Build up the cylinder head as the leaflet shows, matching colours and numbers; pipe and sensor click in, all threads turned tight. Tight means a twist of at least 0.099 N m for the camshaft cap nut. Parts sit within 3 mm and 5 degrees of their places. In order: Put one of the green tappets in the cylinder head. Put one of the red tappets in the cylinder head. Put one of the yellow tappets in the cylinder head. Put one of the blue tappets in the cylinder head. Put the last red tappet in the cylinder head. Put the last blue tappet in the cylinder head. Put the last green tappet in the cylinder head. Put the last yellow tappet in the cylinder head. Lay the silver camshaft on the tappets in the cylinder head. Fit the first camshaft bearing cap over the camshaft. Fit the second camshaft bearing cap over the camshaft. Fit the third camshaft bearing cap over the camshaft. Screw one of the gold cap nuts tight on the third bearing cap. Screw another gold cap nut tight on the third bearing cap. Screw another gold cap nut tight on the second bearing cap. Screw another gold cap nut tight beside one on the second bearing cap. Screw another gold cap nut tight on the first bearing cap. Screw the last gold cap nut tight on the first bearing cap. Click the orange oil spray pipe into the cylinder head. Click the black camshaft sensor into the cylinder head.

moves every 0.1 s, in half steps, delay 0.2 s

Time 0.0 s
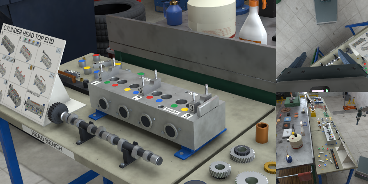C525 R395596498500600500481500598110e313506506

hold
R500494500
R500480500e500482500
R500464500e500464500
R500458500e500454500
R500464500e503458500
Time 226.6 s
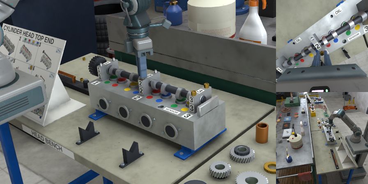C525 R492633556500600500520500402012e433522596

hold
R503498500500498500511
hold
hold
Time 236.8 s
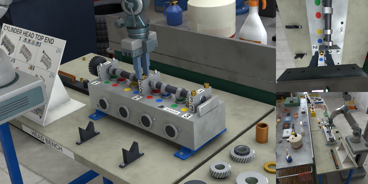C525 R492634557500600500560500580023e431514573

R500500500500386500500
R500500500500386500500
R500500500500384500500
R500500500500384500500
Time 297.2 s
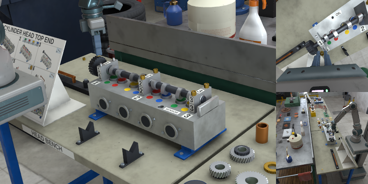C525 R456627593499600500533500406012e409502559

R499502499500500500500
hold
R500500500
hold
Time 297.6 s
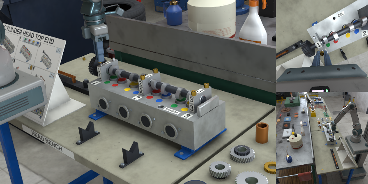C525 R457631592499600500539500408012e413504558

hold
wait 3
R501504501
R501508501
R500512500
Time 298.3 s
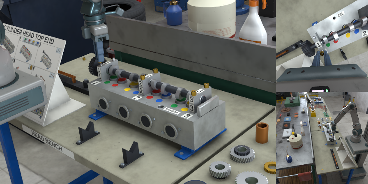C525 R457631592499600500538500408012e413504558

R499510499499500499500
R500508500
hold
hold
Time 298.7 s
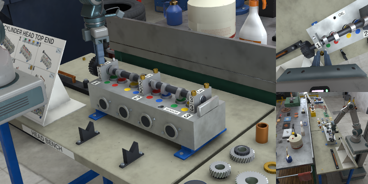C525 R457633592500600500538500408012e415505558

R500502500500546500500
R500502500500594500500
R500502500500616500500
R500502500500616500500
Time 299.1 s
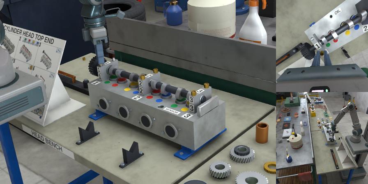C525 R457633592500600500518500402012e415504559

R500502500500616500500
R499502501500618500500
R499502501500618500500
R499502501500616500500
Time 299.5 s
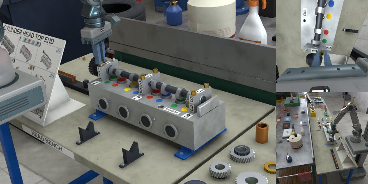C525 R457633592500600500439499421012e413503565

R499502501500616500500
R500502503500616500500
R500502503500616500500
R501502501500618500500
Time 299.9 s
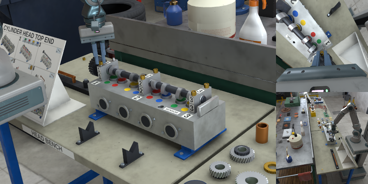C525 R457633592499600500400499492012e411502571

R501502501500618500500
R501502501500616500500
R501500501500616500500
R501500501500616500500
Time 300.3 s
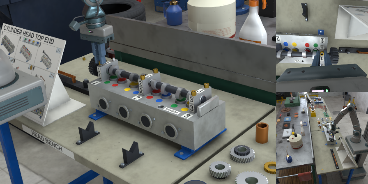C525 R457633592499600500421500561012e409502575

R501500501500616500500
R501500501500616500500
R501500501500616500500
R501500501500616500500
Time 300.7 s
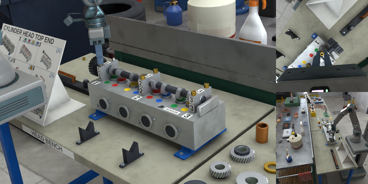C525 R457633592499600500503500600012e408502580

R501500501500616500500
R501500501500616500500
R501500501499616499500
R501500501499616499500
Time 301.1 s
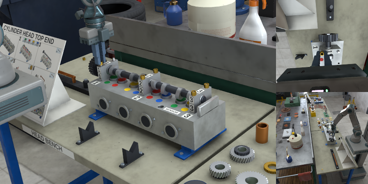C525 R457633592499600500576500565012e406503585

R500500500500616500500
R500500500501616499500
R500500500500616500500
R500500500500616500500
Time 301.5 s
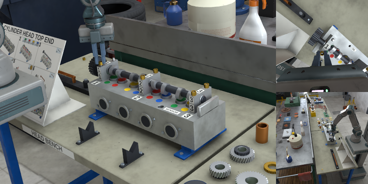C525 R457633592500600500599500486012e405503591

R500500500500614500500
R500500500500606500500
R500500500500570500500
hold
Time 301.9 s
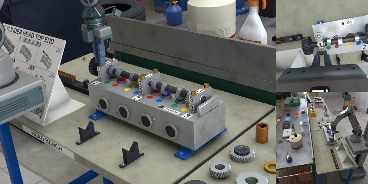C525 R457633592500600500557500418012e403505597

hold
hold
R500500500500500500511
hold
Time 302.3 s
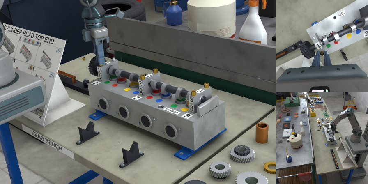C525 R457633592500600500538500408012e402506600

hold
hold
R500500500500474500500
R500500500500430500500
R500500500500398500500
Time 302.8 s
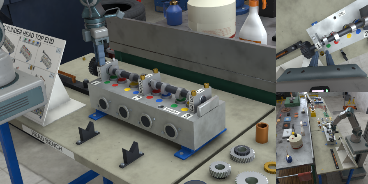C525 R457633592500600500538500408023e402506600

R500498500500386500500
R500498500500384500500
R500500500500384500500
R500500500500384500500
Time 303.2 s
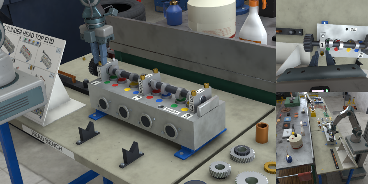C525 R457633592500600500585500448023e403504595

R500500500500384500500
R500500500500384500500
R500500500500386500500
R500500500500386500500
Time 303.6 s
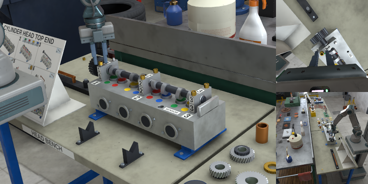C525 R457633592500600500598500519023e405503589

R500500500500384500500
R499500499500384500500
R500500500500384500500
R500500500500384500500
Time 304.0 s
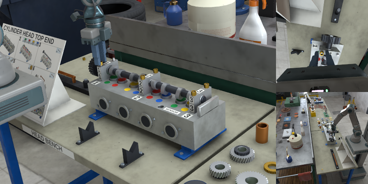C525 R457633592500600500543500590023e407502583

R500500500500384500500
R499500499500384500500
R500500500499384501500
R500500500499386501500
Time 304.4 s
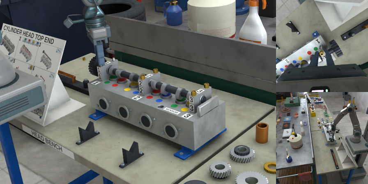C525 R457633592500600500471500596023e408502579

R500500500500386500500
R500500500500384500500
R500500500500384500500
R500500500500384500500
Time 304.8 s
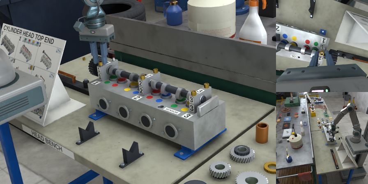C525 R457633592499600500406500533023e410502574

R500500500500384500500
R499500499500384500500e512504469
R500500500500386500500
R500500500500386500500
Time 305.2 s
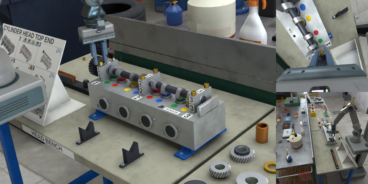C525 R457633592500600499412499452023e411503570

R500500500500384500500
R500500500500384500500
R500500500500384500500
R500500500500410500500
